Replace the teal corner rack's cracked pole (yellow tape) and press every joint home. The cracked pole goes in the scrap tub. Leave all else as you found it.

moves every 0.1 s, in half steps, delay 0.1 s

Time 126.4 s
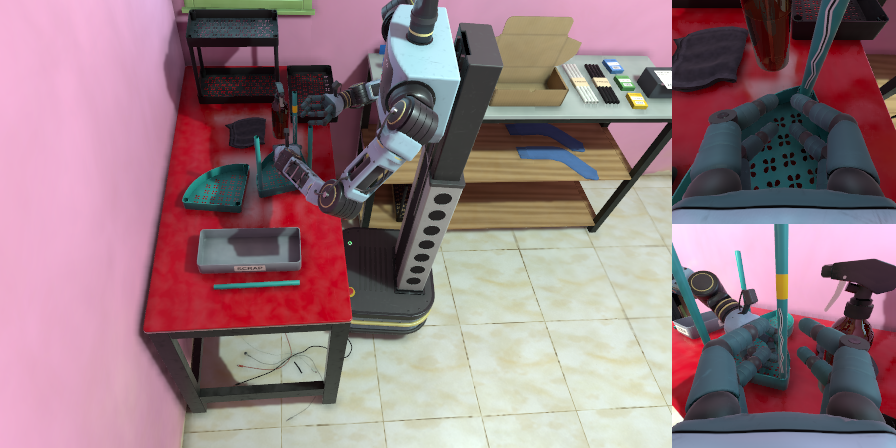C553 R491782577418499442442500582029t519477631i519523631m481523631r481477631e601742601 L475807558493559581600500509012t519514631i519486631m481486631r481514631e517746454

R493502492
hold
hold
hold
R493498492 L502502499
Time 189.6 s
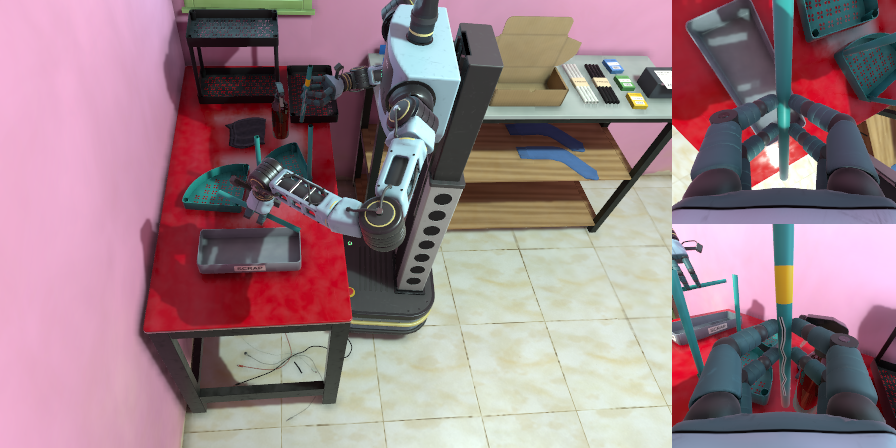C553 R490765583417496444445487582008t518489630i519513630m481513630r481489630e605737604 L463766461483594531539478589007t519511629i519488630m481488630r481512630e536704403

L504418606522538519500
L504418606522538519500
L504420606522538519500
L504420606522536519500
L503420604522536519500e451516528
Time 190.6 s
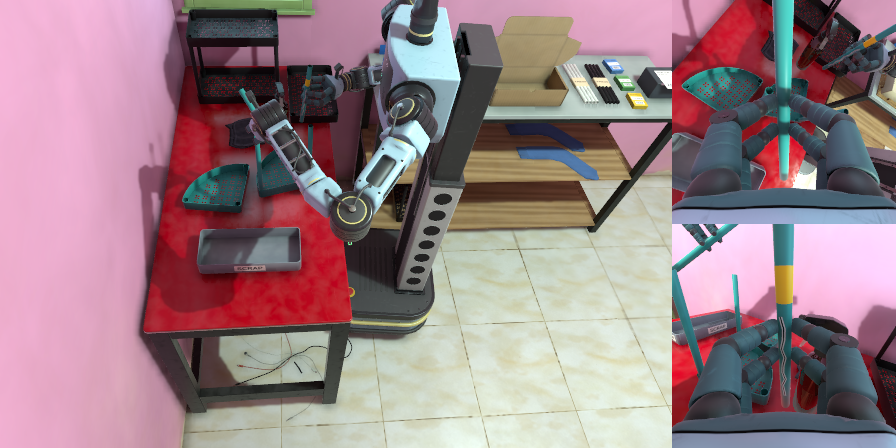C553 R490765583417496444445487582008t518489630i519513630m481513630r481489630e605737604 L465733507486573567584472547007t519511629i519488630m481488630r481512630e520711413

L522536597536524521500
L526558595538520522500
L528572594538518522500
L529576592538518522500
L529578592538518522500
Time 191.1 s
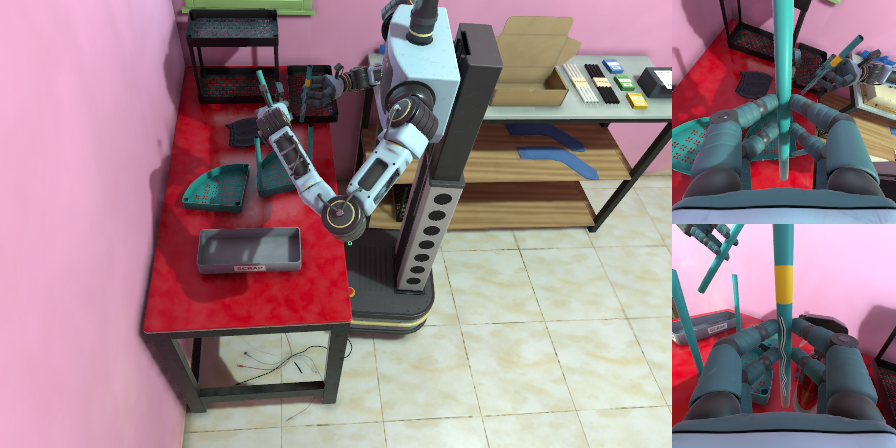C553 R490765583417496444445487582008t518489630i519513630m481513630r481489630e605737604 L469740528491552585594477524007t519511629i519488630m481488630r481512630e518724421

L530578594538518522500
L528580594538518522500
L528580594538518520500
L527580592538516520500
L528580590537516518500
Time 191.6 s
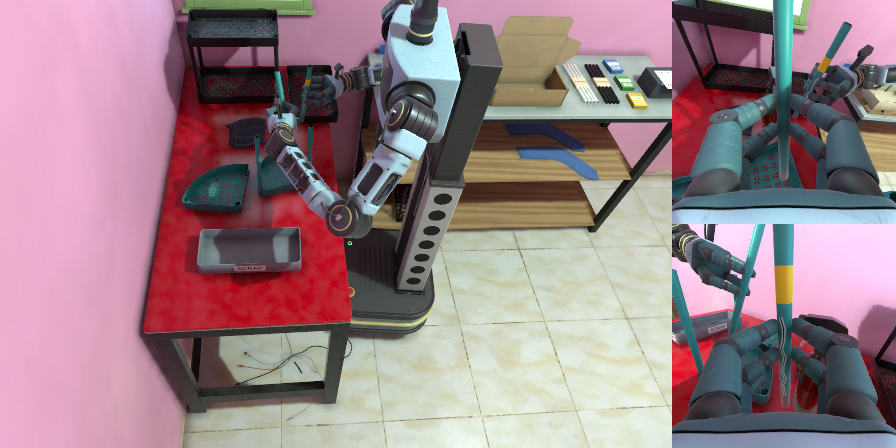C553 R490765584417496444445487582008t518489630i519513630m481513630r481489630e605737604 L475755549498525597599488505007t519511629i519488630m481488630r481512630e523742436

L525578581532514518500
L522572569527512515500
L517562549520508512500
L513550534514506508500
L508536516
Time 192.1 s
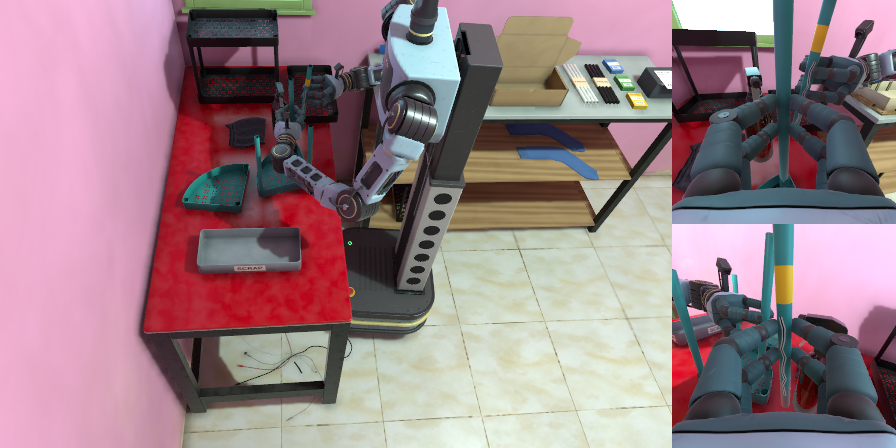C553 R490765584417496444445487582008t518489630i519513630m481513630r481489630e605737604 L479771565507502600600500493007t519511629i519488630m481488630r481512630e530754459

L505524507
hold
Lt499474485i500541466m500542466
L501502497498500501500
L501500497
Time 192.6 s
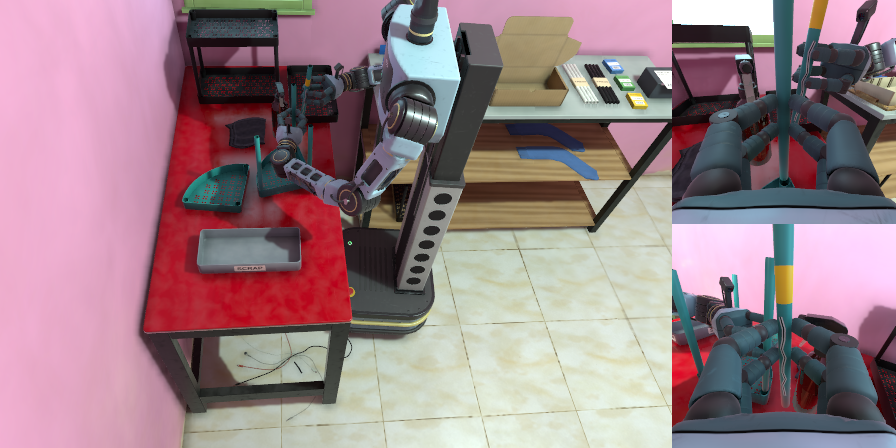C553 R490765584417496444445487582008t518489630i519513630m481513630r481489630e605737604 L480776568509499600600501491007t519511629i519488630m481488630r481512630e530755464

hold
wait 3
R501498497 L501500497
L500500496
hold
L501498497
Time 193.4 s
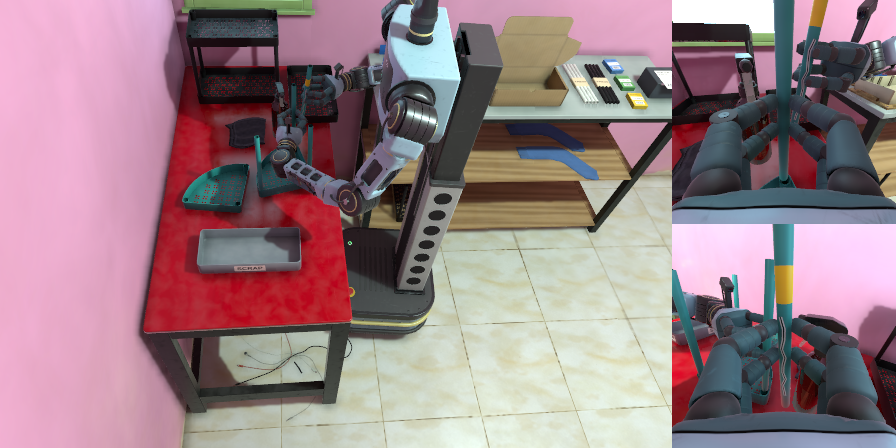C553 R490765584417496444445487582008t518489630i519513630m481513630r481489630e605737604 L480776568509500600600502491007t518511630i519488630m481488630r481512630e530754464

hold
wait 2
L502502499
L503504501
L503504501
L503504501499500498500
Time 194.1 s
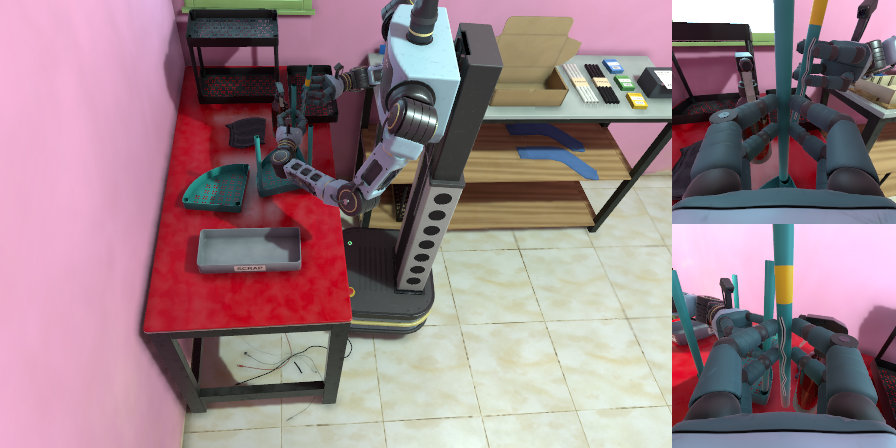C553 R490765584417496444445487582008t518489630i519513630m481513630r481489630e605737604 L480776568509500600600502491007t518511630i519488630m481488630r481512630e530754464

L504504500
L504506499
L502506499
L502508499
R501498497 L502506499
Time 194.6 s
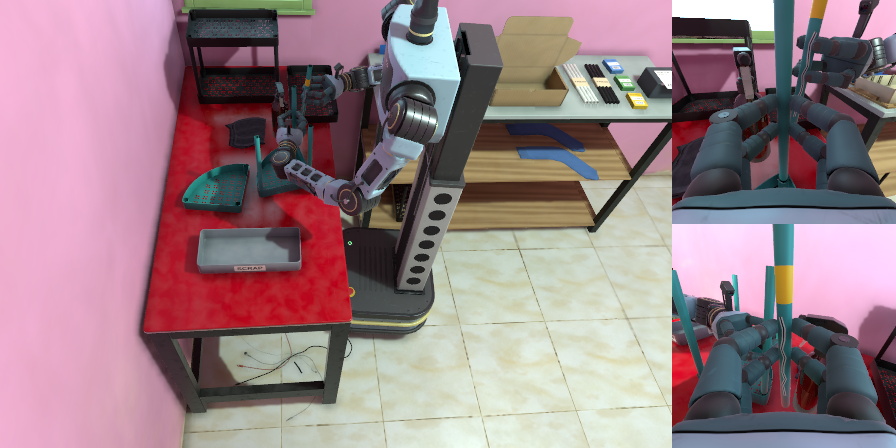C553 R490765584417496444445487582008t518489630i519513630m481513630r481489630e605737604 L480778568509500600600501491007t518511630i519488630m481488630r481512630e530755465

L502506499
hold
hold
hold
L501504497
L501508497t501475485i500541465m500542465
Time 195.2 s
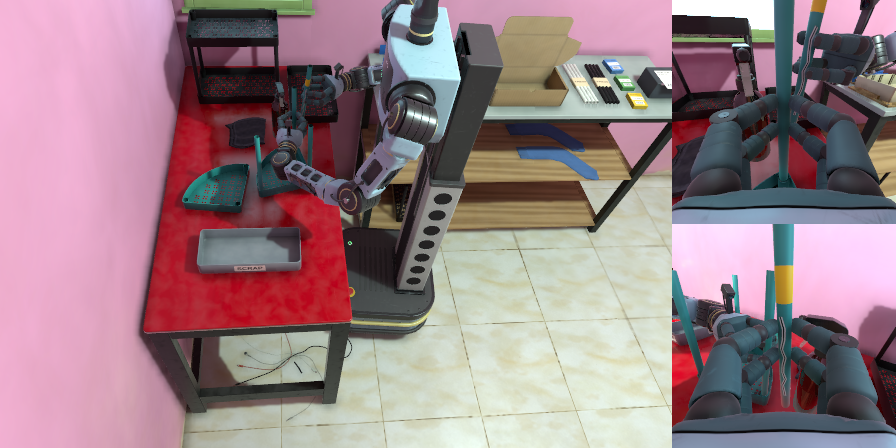C553 R490765583417496444445487582008t518489630i519513630m481513630r481489630e605737604 L480779568509500600600501491007t518511630i519488630m481488630r481512630e530755466

L501510497
L502512499
L502512499
hold
L502514499
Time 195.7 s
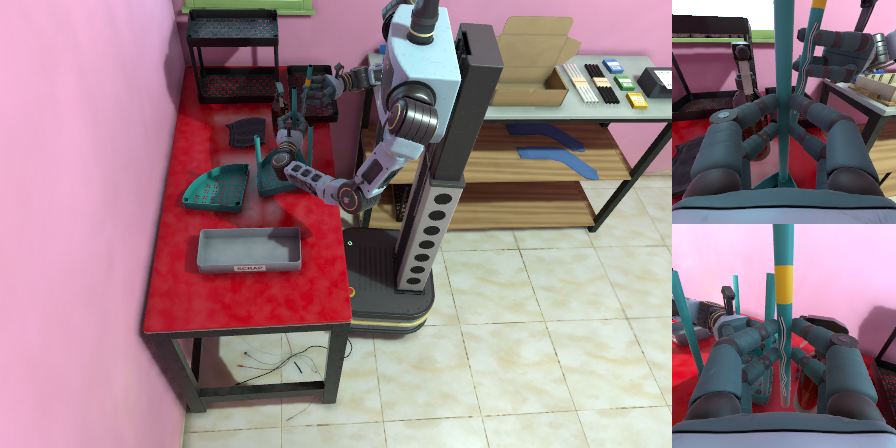C553 R491765583417495444445487582008t518489630i519513630m481513630r481489630e605737604 L480780568509500600600501491007t519511630i519488630m481488630r481512630e530755466

hold
L499516498t499472482i500540468m500541467
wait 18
L502516499
hold
hold
hold
hold
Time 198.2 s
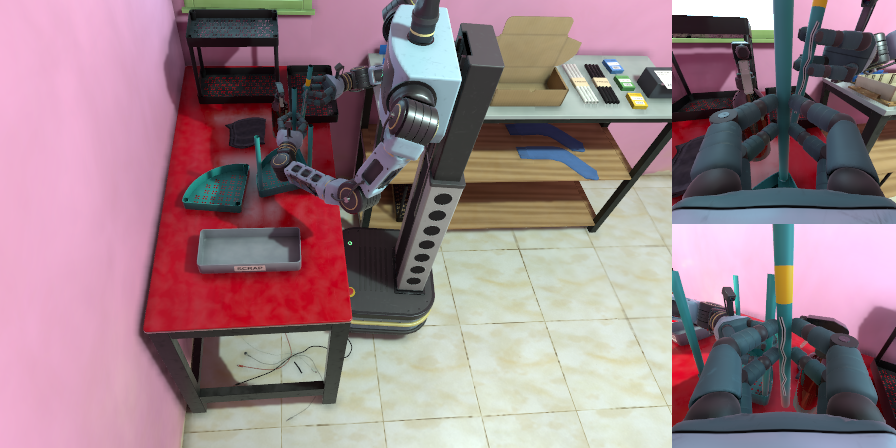C553 R491765583417495444445487582008t518489630i519513630m481513630r481489630e605737604 L480780568509499600600501491007t519511629i519488630m481488630r481512630e530755467

hold
hold
hold
Rt501528483i500457465 L500516500
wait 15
L501518497
L501516497
hold
hold
L500516500
hold
hold
hold
hold
hold
hold
hold
hold
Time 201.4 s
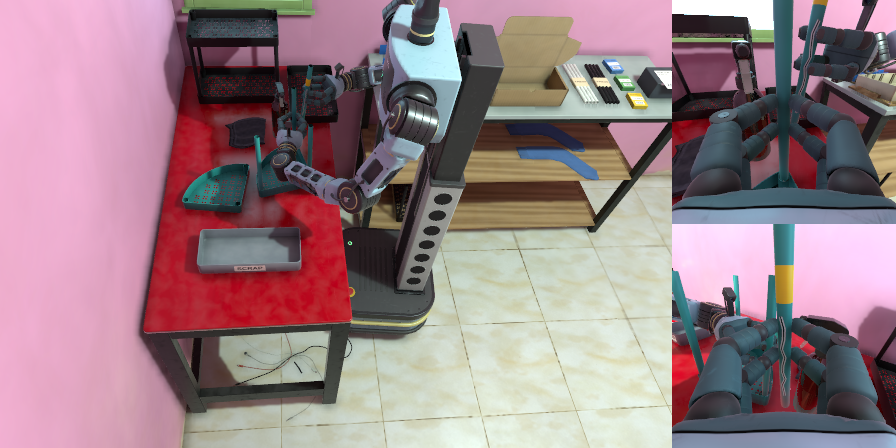C553 R491765583417495444445487582008t519489630i519513630m481513630r481489630e605737604 L480780568509499600600501491007t519511629i519488630m481488630r481512630e530755467

hold
hold
L502518499
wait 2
R498502501
Rt499527483i501457465m501459468r501540466
Ri501457465m501459468r501540466
Ri501457465m501459468r501540466
Ri501457465m501459469r501540467
Ri501457465m501459469r501540467
Ri501458465m501459468r501540467
Ri501458465m501459468r501540467
Ri501457465m501459468r501540467
Ri501457465m501459469r501540467 L499518498
Ri501458465m501459469r501540467
Ri501458465m501459469r501540467
Ri501458465m501459468r501540467
Ri501457465m501459468r501540467
Ri501458465m501459468r501540467
Ri501458465m501459469r501540467 L502518499
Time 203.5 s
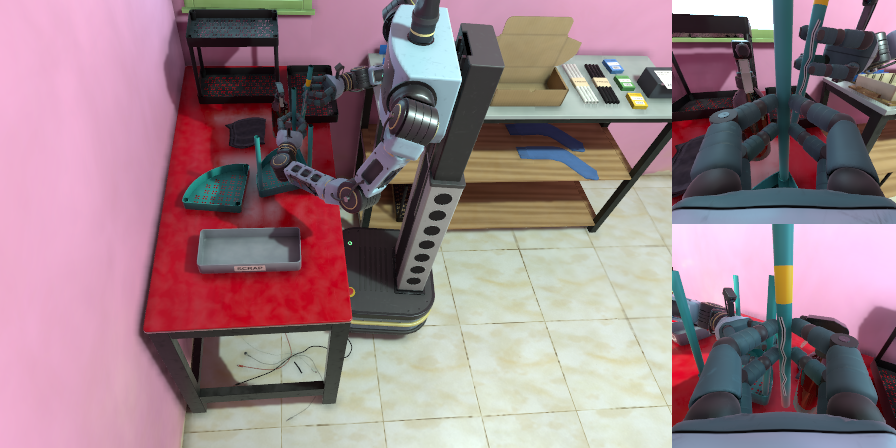C553 R491765583417495444445487582008t518489630i519513630m481513630r481489630e605737604 L480780568509499600600501491007t519511629i519488630m481488630r481512630e530754467

Ri501458465m501459469r501540467
Ri501458465m501459468r501540467
Ri501458465m501459468r501540467
Ri501458465m501459468r501540467
Ri501458465m501459469r501540467
Ri501458465m501459469r501540467
Ri501458465m501459468r501540467
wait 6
L500508500
L501514497
hold
L501514497
L501510497
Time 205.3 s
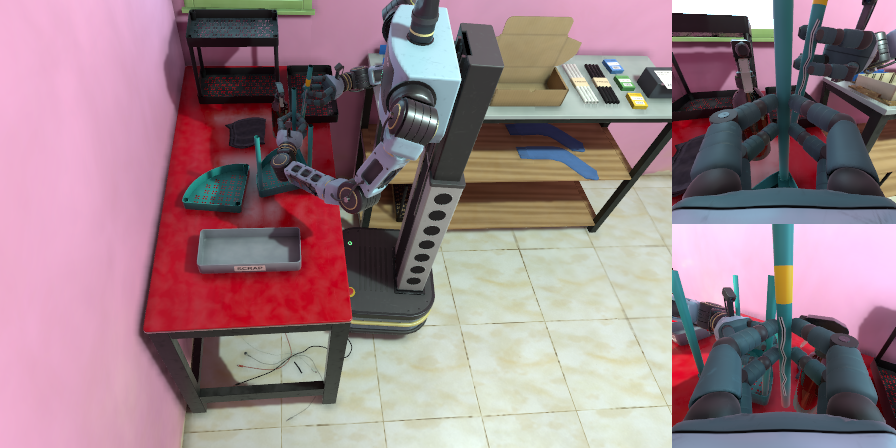C553 R491765583417495444445487582008t518489630i519513630m481513630r481489630e605737604 L480780568509500600600501491007t519511629i519488630m481488630r481512630e530755467

Lt500479488i500533479m500534478r500466478
L502508499t500492497i500513495m500513495r500487495
L502506499t500501500i500499500m500499500r500501500
Lt500503500i500497500m500497500r500503500
Lt500505500i500495500m500495500r500505500
Lt500511501i500490500m500490500r500511500
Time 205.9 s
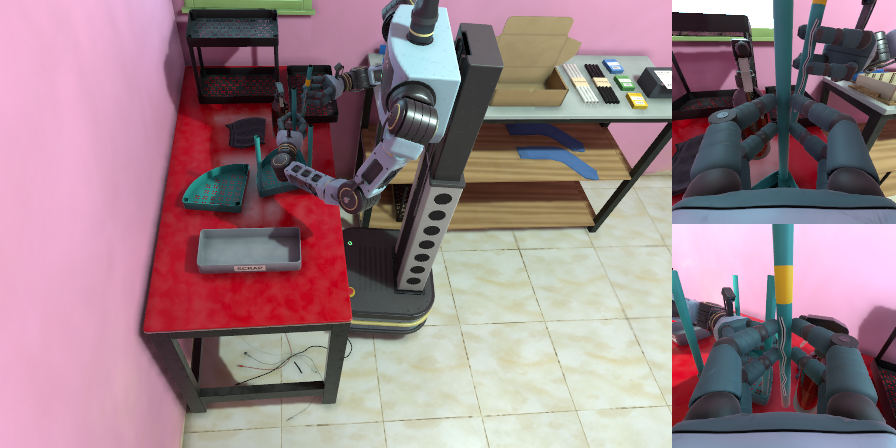C553 R490765583417495444445487582008t518489630i519513630m481513630r481489630e605737604 L480781568509500600600501491012t519513630i519485631m481485631r481514631e530755467

L501500497t500511501
L502500493t500507501i500494500r500507500
L501500487m500497500
L500498477
L498496467
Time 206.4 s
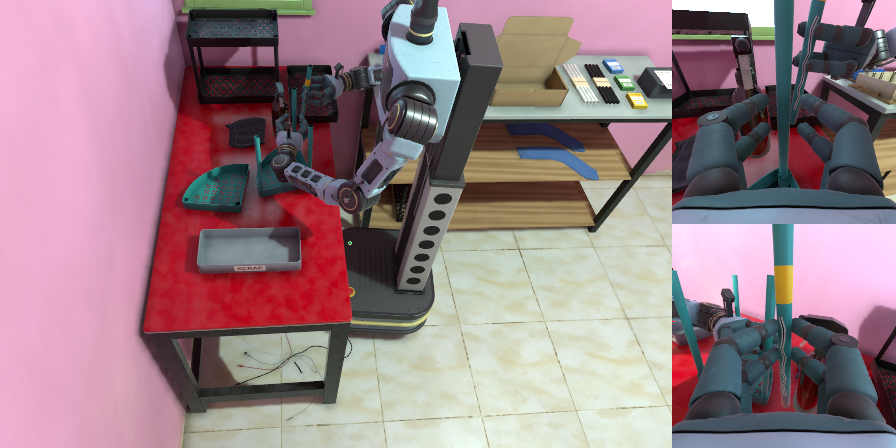C553 R490765583417495444445487582008t518489630i519513630m481513630r481489630e605737604 L480781567509500600600501491032t519524631i519476631m481476631r481524631e531755466

L494484455498498501500
L490470450494494502500i500501500m500501500r500499500
L481446451489490504500t500496499i500506498m500507498r500493498
L475424458484486504500t500499500i500501500m500502500r500499500
L466402468479480506500t500495499i500508498m500508498r500492498e477468417
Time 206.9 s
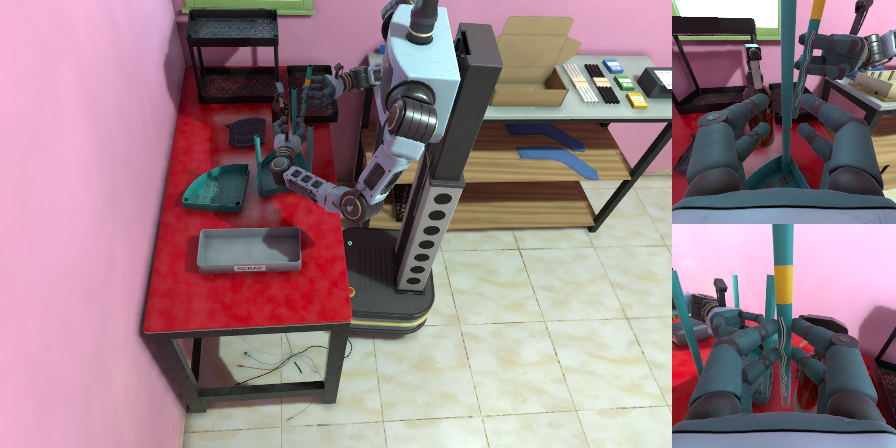C553 R490765583417495444445487582008t518489630i519513630m481513630r481489630e605737604 L478777559506504600600501494030t519524631i519477631m481477631r481523631e532754457

L460386475475476507500t500501501i500498501m500498501r500502501
L458380473474478510500m500497501
L458386469474482510500r500504501
L469420475481488507500
L484458487
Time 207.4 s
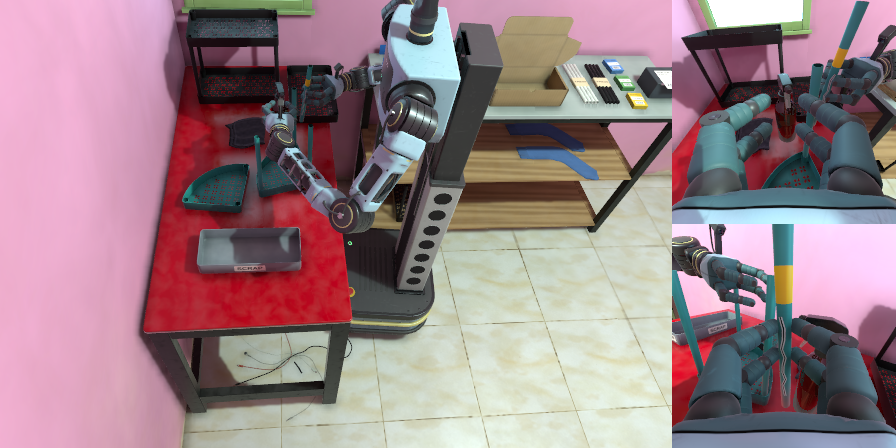C553 R490765583417495444445487582008t518489630i519513630m481513630r481489630e605737604 L469755552490523597599508508028t519523631i519478631m481478631r481522631e523744440

hold
L502496499
hold
hold
L484470476491504505500
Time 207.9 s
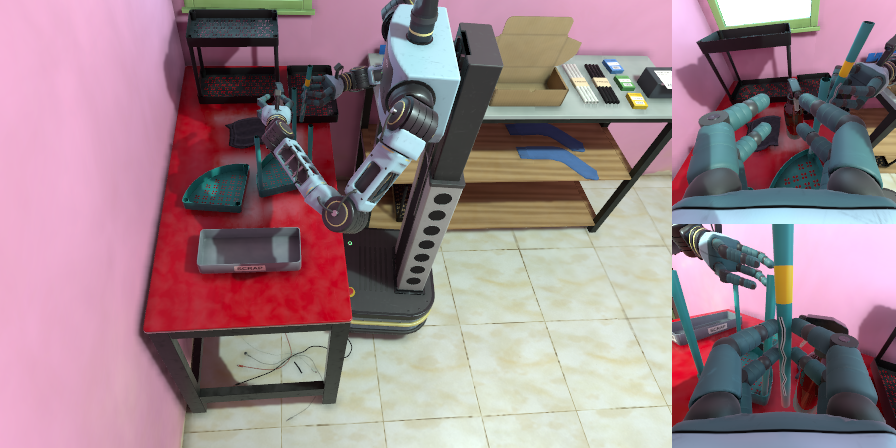C553 R490765583417496444445487582008t518489630i519513630m481513630r481489630e605737604 L467749551487527596599510511029t519523631i519477631m481477631r481523631e520741437

L466442451480508510500
L450424427472514515500
L445426412469520519500
L444438406469524519500
L445454401468526517500
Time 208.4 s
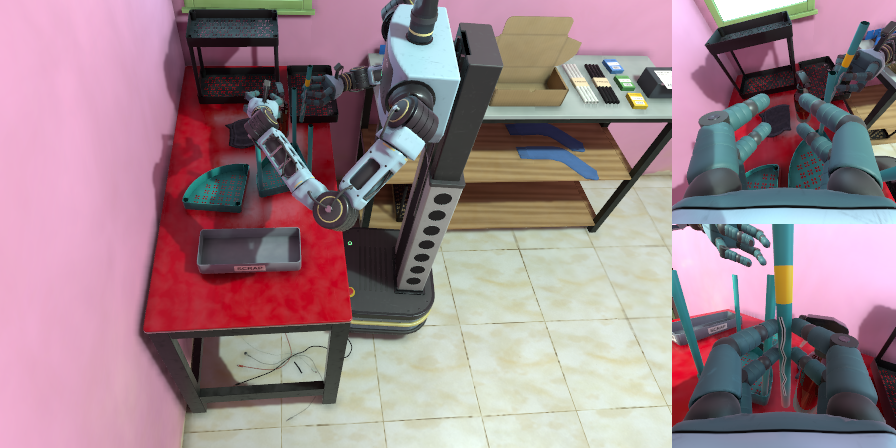C553 R490765583417496444445487582008t518489630i519513630m481513630r481489630e605737604 L460740540491539592598518502029t519523631i519477631m481477631r481523631e514732433

L444478399469524514500
L443502397470520511500
L443528397469516510500
L443546396469514510500
L443558396471514507500
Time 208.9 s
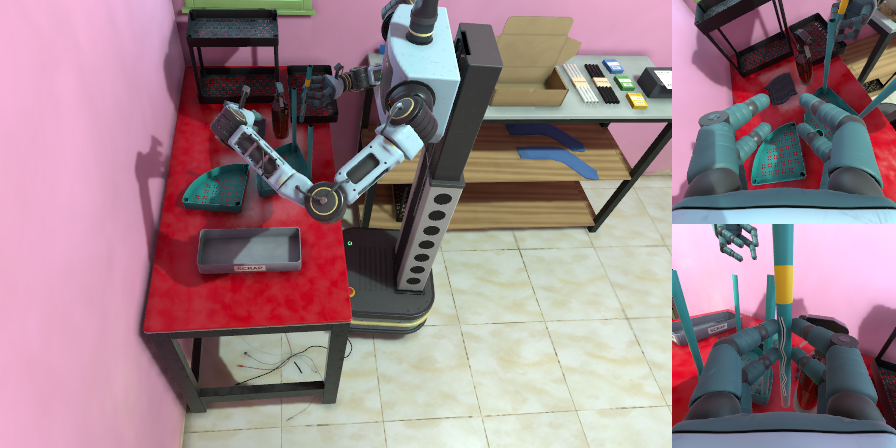C553 R490765583417496444445487582008t518489630i519513630m481513630r481489630e605737604 L446737517501559580594526480029t519523631i519477631m481477631r481523631e508722430

L443562396471512507500
L445566401469512508500
L450570410469512508500
L462580429467516508500
L476590449465518509500e479490523
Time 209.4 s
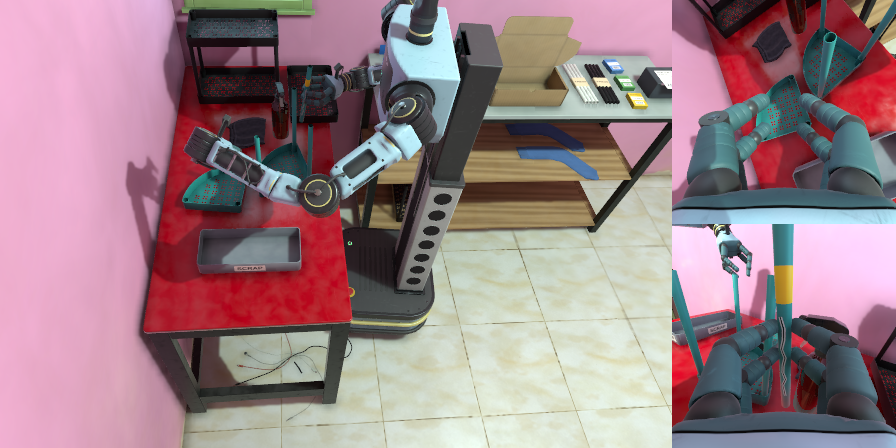C553 R490765583417496444445487582008t518489630i519513630m481513630r481489630e605737604 L434751495504575566590525465029t519523631i519477631m481477631r481523631e504718432

L493606475463522510500
L505616496462524512500
L516624513462526512500
L521628522462526512500
L525626525464526512500
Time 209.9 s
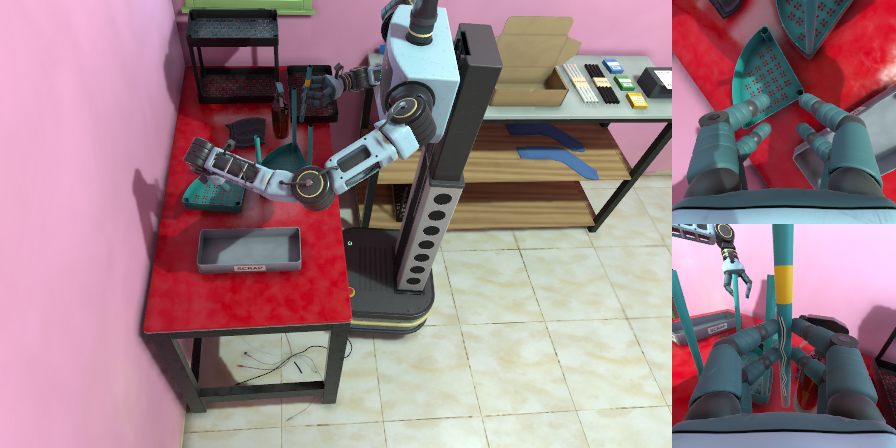C553 R490765583417496444445487582008t518489630i519513630m481513630r481489630e605737604 L433775492507590543581520445029t519523631i519477631m481477631r481523631e500719438

L523622526466524511500
L519608523472520511500
L516590520479514508500
L511564513487510505500
L510544509
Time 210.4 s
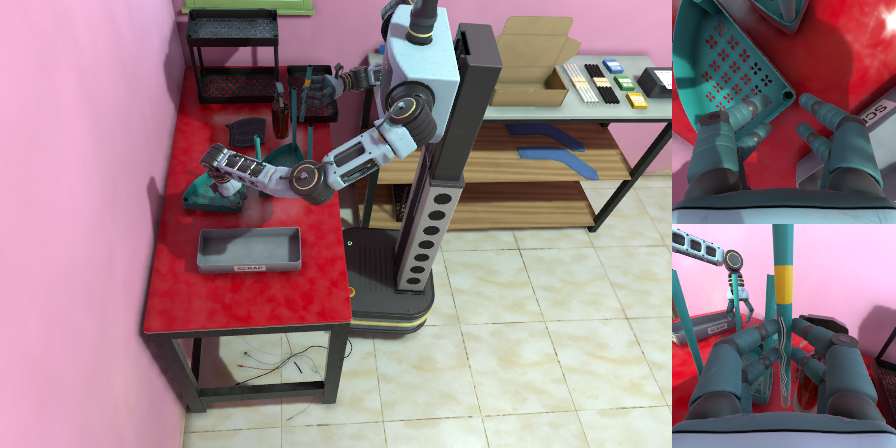C553 R490765583417496444445487582008t518489630i519513630m481513630r481489630e605737604 L437799496506597522570512430029t519523631i519477631m481477631r481523631e499725448

L504522505
hold
L502502499
hold
hold
hold
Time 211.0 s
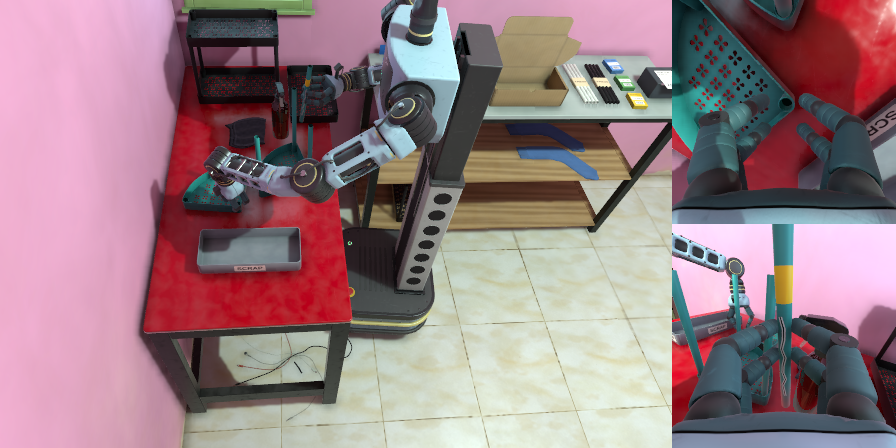C553 R490765583417496444445487582008t518489630i519513630m481513630r481489630e605737604 L438803497506598520569511428029t519523631i519477631m481477631r481523631e499727452

L503506503498500501500
L503516507
L504530511499498503500
L503540514
L504540509
L503532507
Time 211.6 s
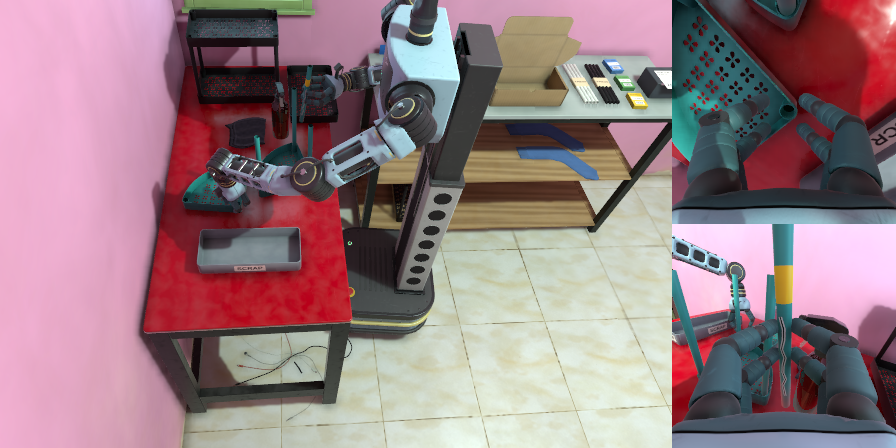C553 R490765583417496444445487582008t518489630i519513630m481513630r481489630e605737604 L438808498505598520569511429029t519523631i519477631m481477631r481523631e500728454

L503518503
hold
hold
Lt499494500i500505500m500506500r500495500
hold
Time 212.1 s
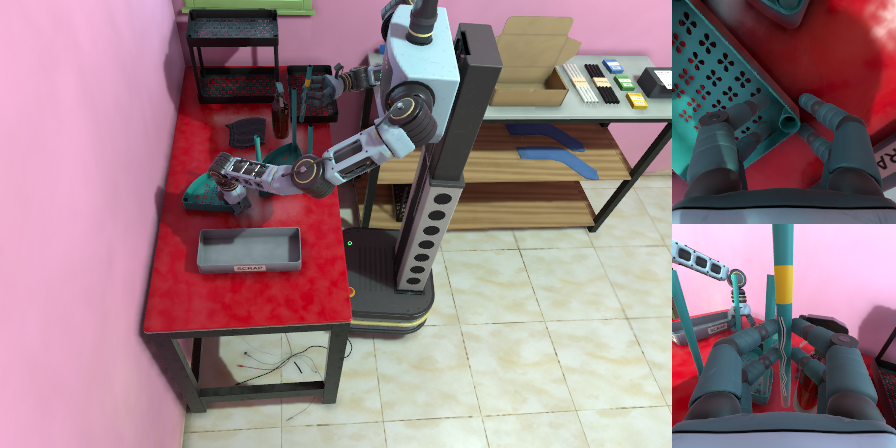C553 R490765583417496444445487582008t518489630i519513630m481513630r481489630e605737604 L438812500504598520569511429029t519523631i519477631m481477631r481523631e500730458

Lt500494500
Lt500494500i500505500m500506500r500495500
Lt500494500i500505500m500506500r500495500
Lt500494500i500505500
Lt500494500i500505500m500506500r500495500
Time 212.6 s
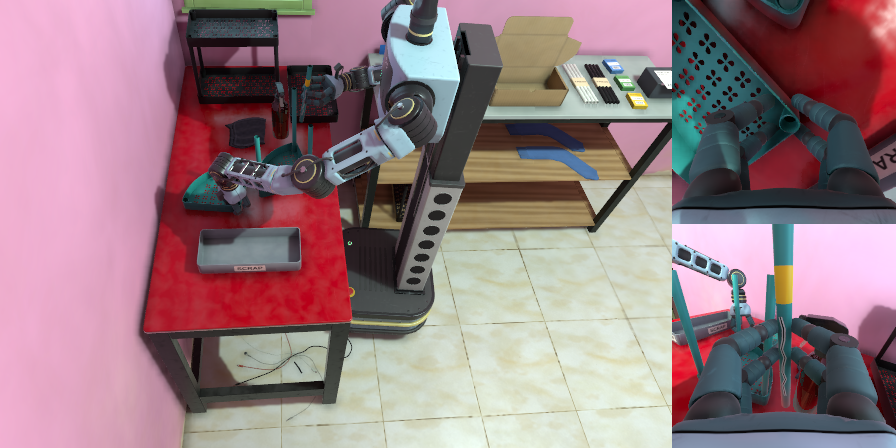C553 R490765583417496444445487582008t518489630i519513630m481513630r481489630e605737604 L438812499504598520569511429014t519514632i519484631m481485631r481516631e500730458

Lt500494500i500505500m500506500r500495500
Lt500499499i500505500
Lt500497499i500501500m500502499r500499500
Lt500486493i500519491m500520490r500482491
Lt500475486i500533478m500534477r500467479
Lt500476486i500533478r500467479
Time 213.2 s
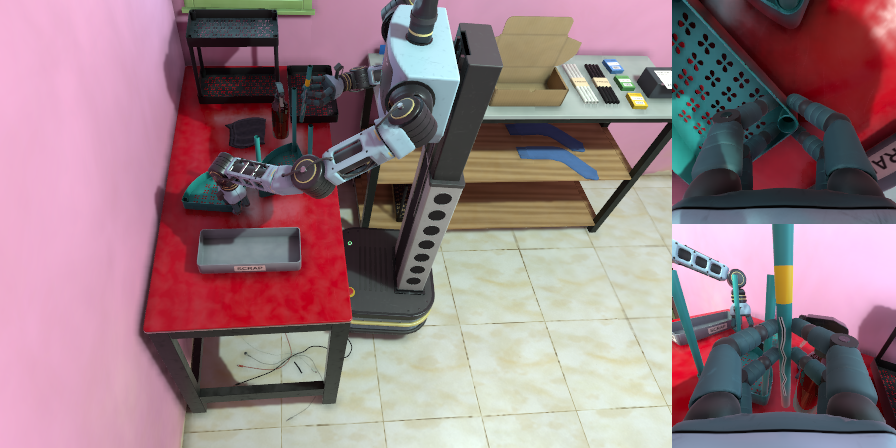C553 R490765583417496444445487582008t518489630i519513630m481513630r481489630e605737604 L438812499504598520569511429005t519509631i519488631m481490632r481512631e500730458

Lr500469480
hold
L502490499t499479488
L502478499e495490487
L502464499e494484479
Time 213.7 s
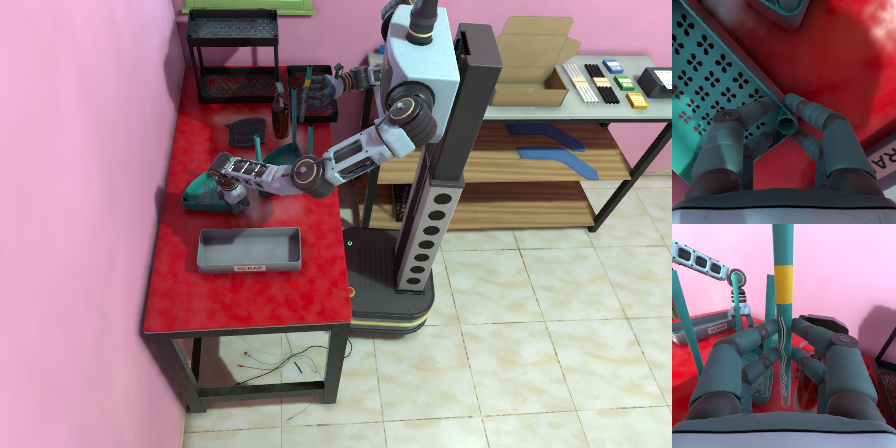C553 R490765583417496444445487582008t518489630i519513630m481513630r481489630e605737604 L438811500504598520569511429001t519507630i519490630m481491631r481510630e500730457

L502454499500500500500
L502450499
L502450499t499477486i500535475m500535474r500466477
L502464499t499474483i500538470m500538469r500463472
L502480499t499472481i500541466m500541465r500460468
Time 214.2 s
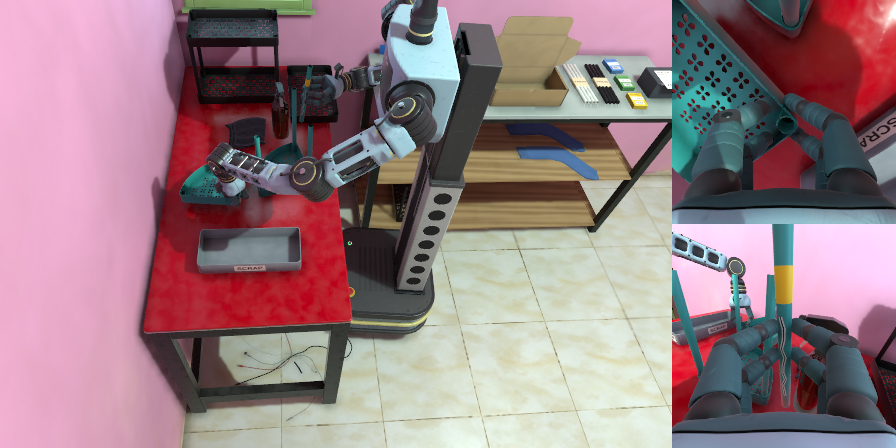C553 R490765583417495444445487582008t518489630i519513630m481513630r481489630e605737604 L438802499504598519569511429000t519507630i519490630m481492631r481509630e499726452

hold
hold
hold
L497490493504502499500
R504498500500502500500 L492480484509502496500
R504496500 L489460476515498494500
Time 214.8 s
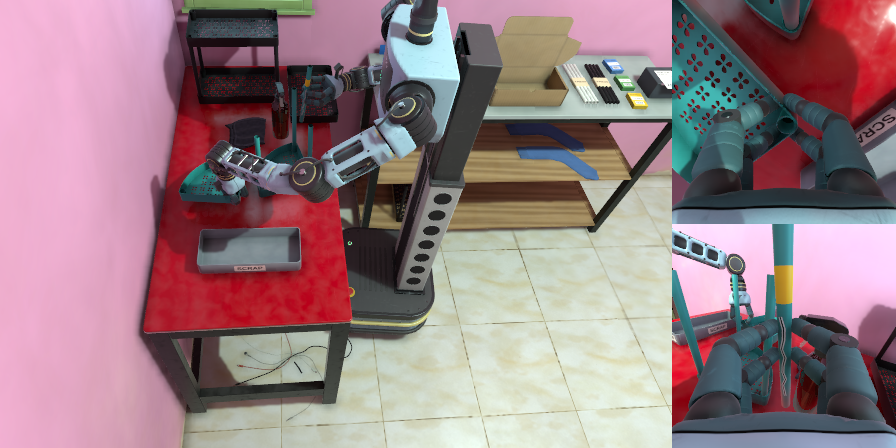C553 R490765583417496444445487582008t518489630i519513630m481513630r481489630e605737604 L438801499505598520569511429000t520506630i519490630m481492631r481509630e499726451

R505496502500504500500 L490442474519494495500
R505496502500506500500 L498420479524488495500
R506494504500506500500 L509404486526482496500
R508494503501508502500 L525390499527474498500
R508494505501508502500 L540384510528468500500e541484411
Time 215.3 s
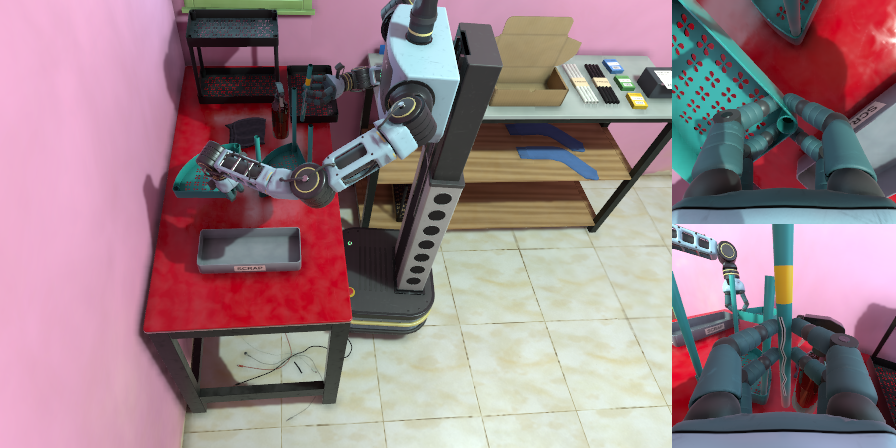C553 R491765584416496446447487584008t518489630i519513630m481513630r481489630e607736602 L437788495507594534574518435000t520506630i519490630m481492631r481509630e500723443

R507494506500508500500 L548380518527464503500
R507494506500506500500 L553378520527462503500
R507494506500506500500 L554378524527462503500
R506496504500506500500 L555378526527462503500
L556382528523464504500
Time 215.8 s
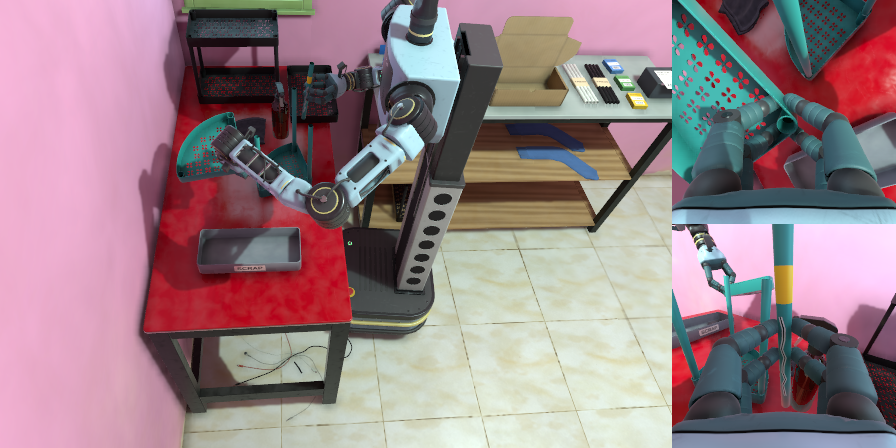C553 R492763585413496451452487586008t518489630i519513630m481513630r481489630e609735600 L445763499494586551587530460000t520506630i519490630m481492631r481509630e510720425

R503498501 L559390531520466503500
R503498501500502500500 L566406539511474502500
L576426548502484499500t498473482i501541465m501540464r501461467
L587452559490494495500
L597472568480502493500
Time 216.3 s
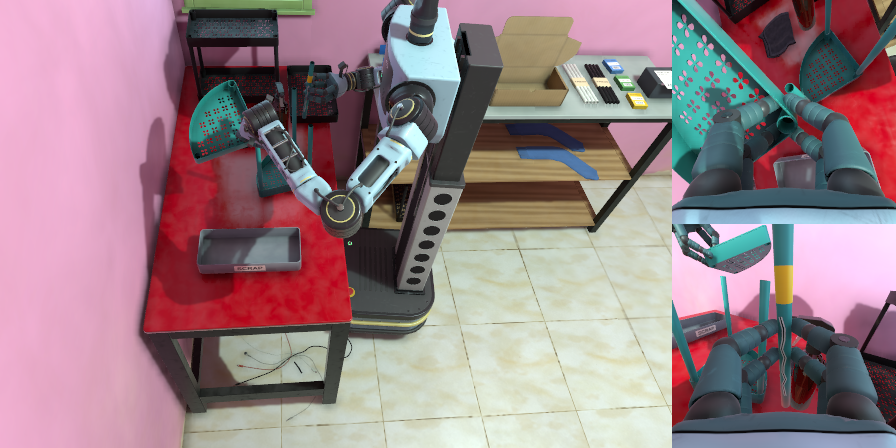C553 R492763586412496453454487588008t518489630i519513630m481513630r481489630e609735598 L458741506480580557592535484000t520506630i519490630m481492631r481509630e516715417

L603488574471510492500
L607496577467514491500
L607500577464516490500e423492590
L601502575464514490500e424486602
L589508564469512493500
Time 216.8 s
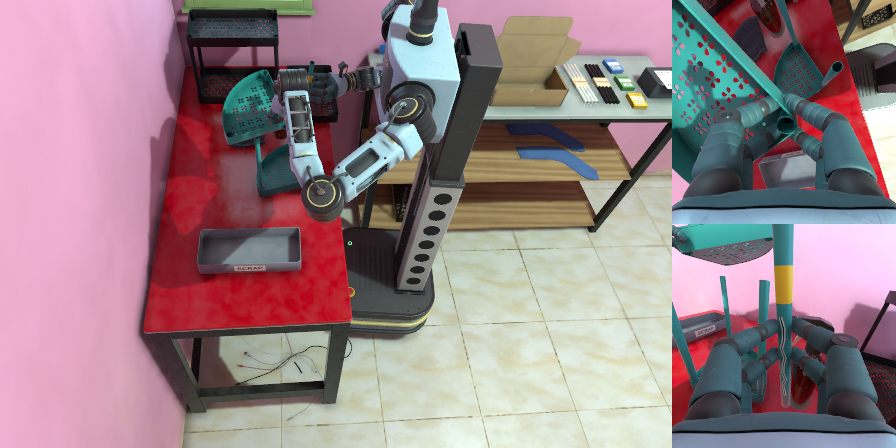C553 R492763586412496453454487588008t518489630i519513630m481513630r481489630e610735598 L479738521487591541593525473000t519506630i519490630m481492630r481509630e504714429

L573514551476510492500
L552518534483508496500
L534520521490506497500
L519518510i501541465m501541464r501461467
L510514503i501541465m501541464r501461467
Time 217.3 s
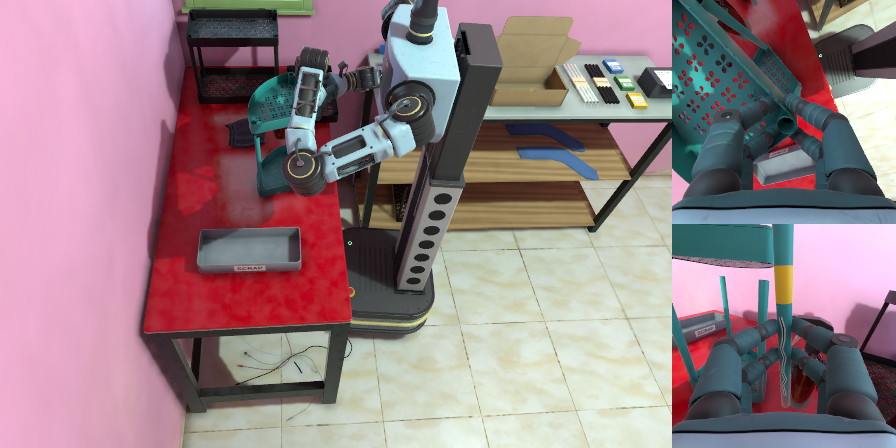C553 R492763586412496453454487588008t518489630i519513630m481513630r481489630e609735598 L493741531494597524592515463000t519506630i519490630m481492630r481509630e495713445

L504508499i501541465m501540465r501461468
Li501541465m501540465r501461468
L502500499500500500500t498474483i501541465m501541464r501461468
Li501541465m501541464r501461468
Li501541465m501541465r501461468
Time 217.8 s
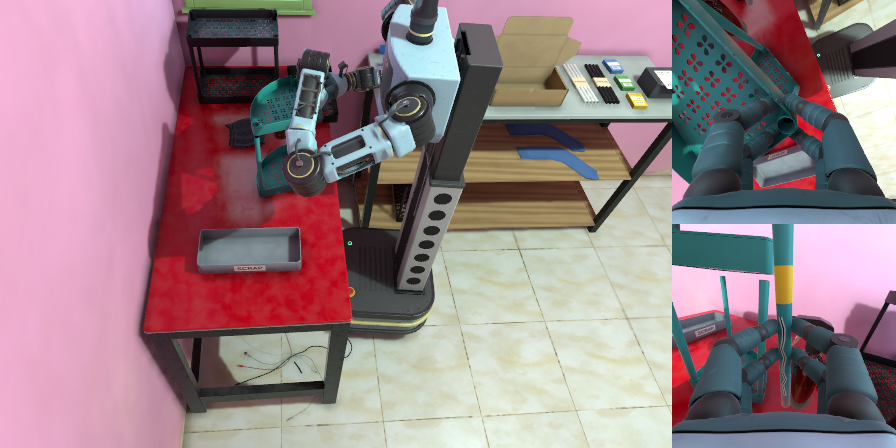C553 R492763586412496453454487588008t518489630i519513630m481513630r481489630e609735598 L494743531495597524592514462000t519506630i519490630m481492630r481509630e495714446

Li501541465m501541465r501461468
Li501541465m501541464r501461468
Li501541465m501541464r501461468
Li501541465m501541464r501461468
Li501541465m501541464r501461468
L502500499i501541465m501541464r502461468
L501502497499500503500i501541465m501541464r502461468
L501504497i501541465m501541464r502461468
L503504497497502503500i502541464m502541464r502461467
L504504499i502541464m502541464r502461467
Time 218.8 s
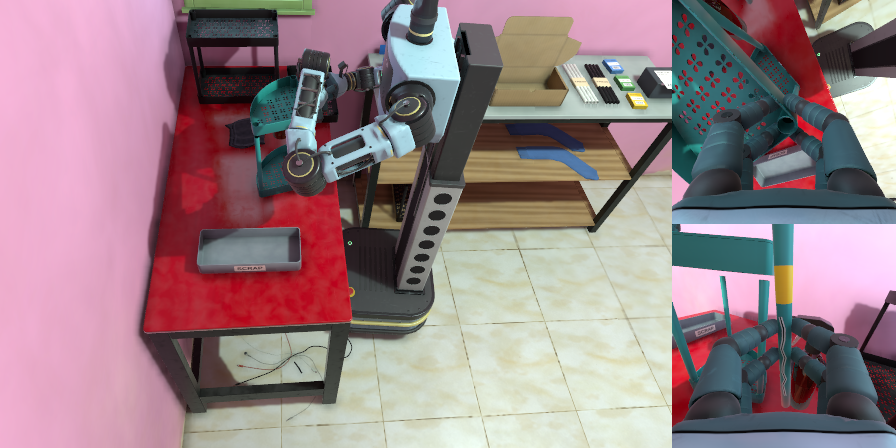C553 R492763586412496453454487588008t518489630i519513630m481513630r481489630e609735598 L494743531494597523591514462000t519506630i519490630m481492630r481509630e495714446

L502502499i502541464m502541464r502461467
L502502499i502541465m502541464r502461468
L502504499498500501500i502541465m502541464r502461468
L502506499i502541465m502541464r502461468
L502506499i502541465m502541464r502461468
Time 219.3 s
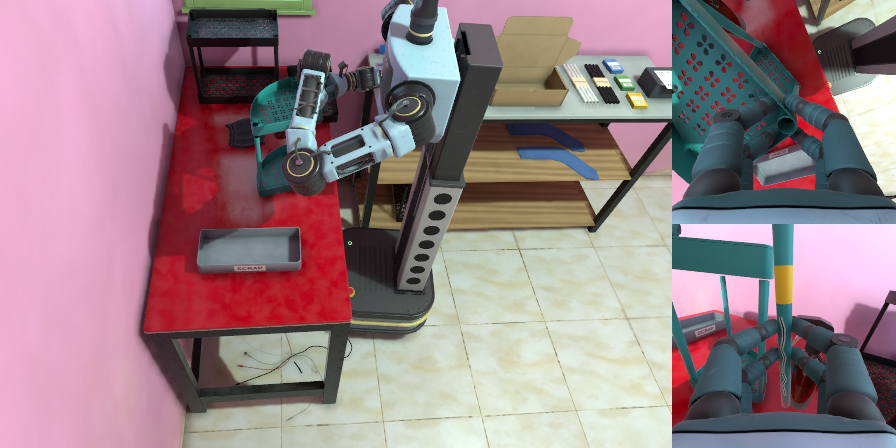C553 R492763586412496453454487588008t518489630i519513630m481513630r481489630e609735598 L494744531494597522591515461000t519506630i519490630m481492630r481509630e495714447

Li502541465m502541464r502461468
Li502541465m502541464r502461468
L503500497i502541465m502541464r502461468
L503500497i502541465m502541464r502461468
L502502495i502541465m502541464r502461468
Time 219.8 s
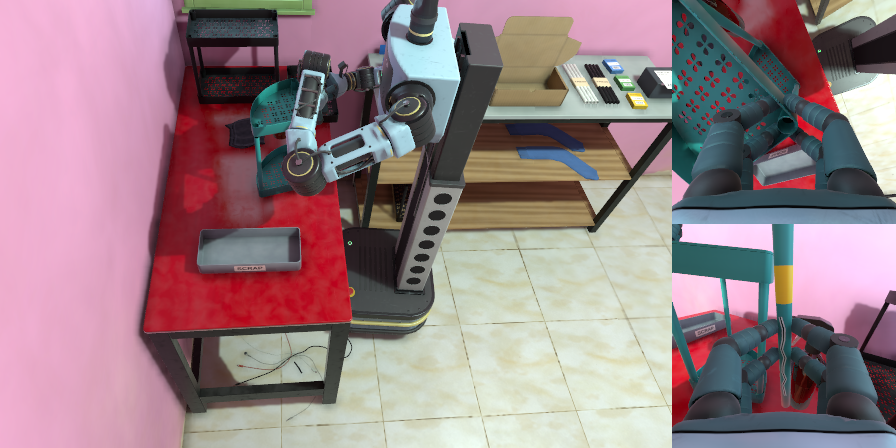C553 R492763586412496453454487588008t518489630i519513630m481513630r481489630e609735598 L494745531494597521591514461000t519506630i519490630m481492630r481509630e495714447

Li502541464m502541463r502461467
L503500497i502541464m502541463r502461467
Li502541465m502541464r502461468
Lt497474484i502541465m502541464r502461468
Li502541465m502541464r502461468
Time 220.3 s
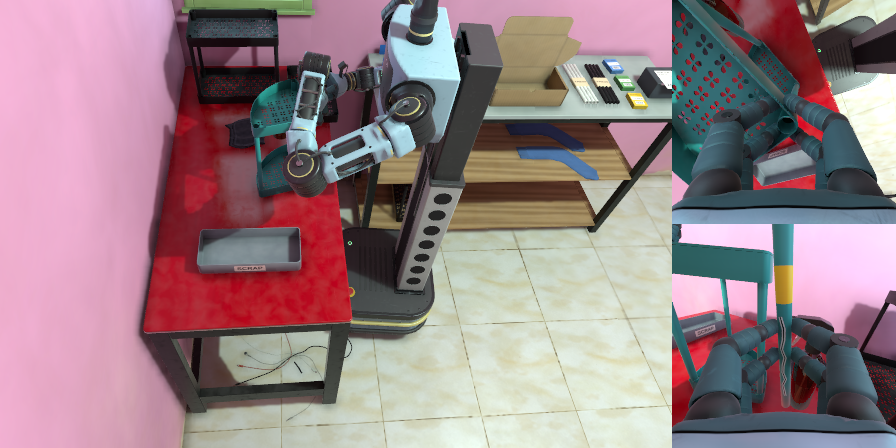C553 R492763586412496453454487588008t518489630i519513630m481513630r481489630e609735598 L494746531494597522591514461000t519506630i519490630m481492630r481509630e495715446

Li502541465m502541464r502461468
Li502541464m502541463r502461467
Lt498474483i502541464m502541463r502461467
Li502541464m502541463r502461467
Li502541464m502541463r502461467
Li502541465m502541464r502461468
L503500497i502541464m502541463r502461467
L503502497499500498500i502541464m502541463r502461467
Li502541464m502541463r502461467
L502502499501500497500i502541464m502541463r502461467
L501500497501500497500i502541465m502541464r502461468
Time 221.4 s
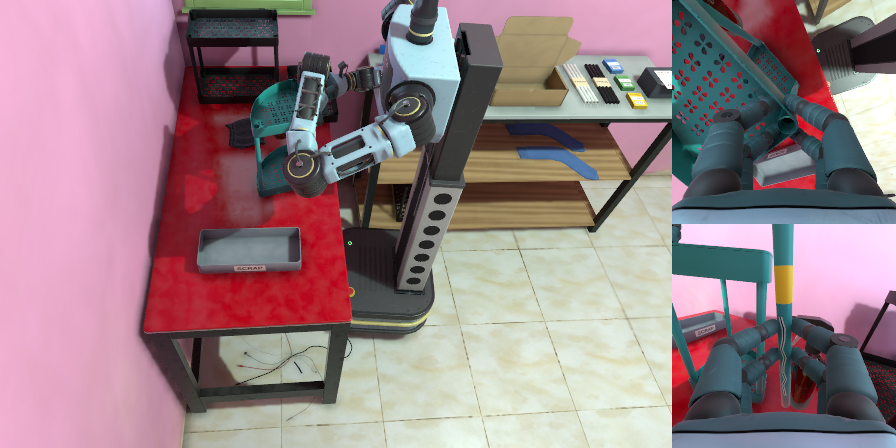C553 R492763586412496453454487588008t518489630i519513630m481513630r481489630e609735598 L495746531494598521591514461000t519507630i519491630m481492630r481509630e495715446

L499500498502500495500i502541465m502541464r502461468
Li502541464m502541463r502461467
L499500498503500497500i502541464m502541463r502461467
L501502497i502541464m502541463r502461467
L504504499503500501500i502541464m502541463r502461467
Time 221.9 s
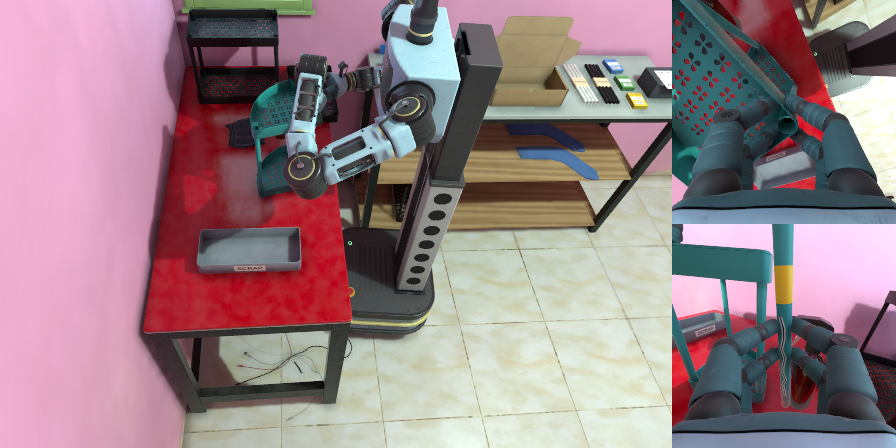C553 R492763586412496453454487588008t518489630i519513630m481513630r481489630e609735598 L494746531497597523591512461000t519507630i519491630m481492630r481509630e496715445

L504506499504500505500i502541464m502541463r502461467
L504508499503500507500i502541464m502541463r502461467
L504508499503500507500i502541464m502541463r502461467
Lt498474484i502541465m502541463r502461467
Li502541465m502541463r502461467
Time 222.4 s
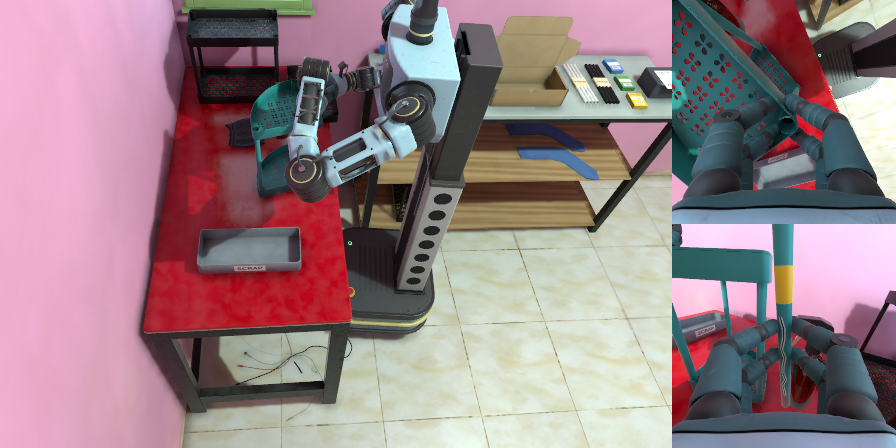C553 R492763586412496453454487588008t518489630i519513630m481513630r481489630e609735598 L494748530494596526591516462000t519507630i519491630m481492630r481509630e497716443

Li502541464m502541463r502461467
Li502541464m502541463r502461467
Li502541464m502541463r502461467
Li502541464m502541463r502461467
L502498499i502541464m502541463r502461467
Li502541464m502541463r502461467
Li502541464m502541463r502461467
Li502541464m502541463r502461467
L502500499t499484492i502528482m502528481r502473483
Lt500497499i500505498m500505498r500495498
Lt500502500i500498500m500498500r500502500
Lt500504500i500496500m500496500r500503500
Lt499509500i500493500m500492500r500508500
Lt499516500i500486500m500486499r500515500
